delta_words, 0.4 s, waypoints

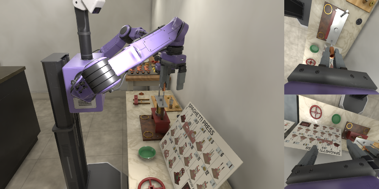R 126 261 699, 0 100 0, -51 0 86, 94. L 125 355 910, 1 100 0, 96 -1 27, 17. Base. Camera 673, 1 41 91, 100 -1 0

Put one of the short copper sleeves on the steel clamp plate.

R right 0 L right 1 down 10 away 1 close 17
